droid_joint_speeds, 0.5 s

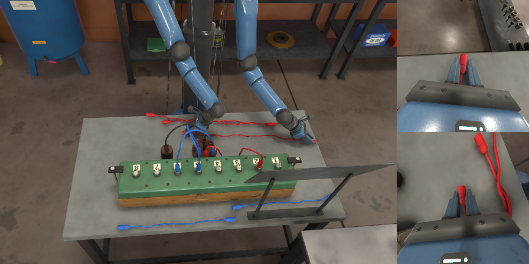R joints -50 33 34 -25 -94 -41, 418 48 821, 6 -58 -81, -100 -10 0, 18. L joints 47 8 66 -50 -45 -109, 338 667 820, -1 77 -64, 100 2 0, 18. Torso joints 777. Base. Camera 1343 201 2038, -61 -7 -79, -17 98 5

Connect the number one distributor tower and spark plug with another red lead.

[0.00, 0.00, 0.01, -0.01, -0.02, -0.01, 1.00, 0.00, -0.01, 0.03, 0.02, -0.01, -0.03, 1.00, 0.000, 0.000, 0.000, 0.000]
